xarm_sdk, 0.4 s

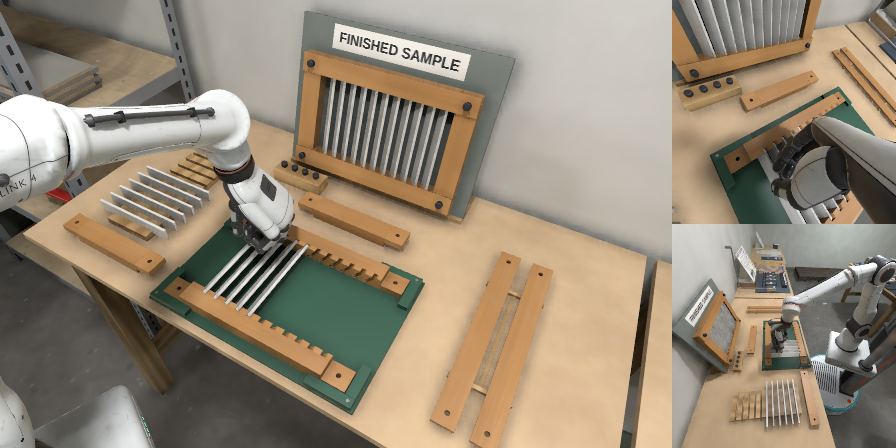R 494 301 73, -31 37 -88, 71 -52 -47, 8, tips 21 52 177, 34 81 178, 9 82 178, -14 57 93, -30 55 84. Base. Camera 283 -320 736, 40 58 -71, 82 -57 0
arm.set_servo_cartesian([493.6, 301.2, 72.6, -151.8, -5.9, 50.7])
arm.set_gripper_position(53)
arm.move_thumb(21.3, 51.9, 176.9)
arm.move_index(33.6, 81.5, 178.2)
arm.move_middle(9.2, 81.8, 178.1)
arm.move_ring(-13.8, 57.4, 93.4)
arm.move_little(-30.1, 55.4, 84.4)
base.move(0.0, 0.0, 0.0)

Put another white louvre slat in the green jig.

arm.set_servo_cartesian([478.4, 406.2, 72.2, -161.3, -4.3, 74.1])
arm.set_gripper_position(52)
arm.move_thumb(21.7, 51.8, 176.2)
arm.move_index(33.5, 80.8, 177.6)
arm.move_middle(9.2, 81.0, 177.5)
arm.move_ring(-14.0, 57.3, 92.8)
arm.move_little(-29.7, 55.4, 84.5)
base.move(0.0, 0.1, 0.0)
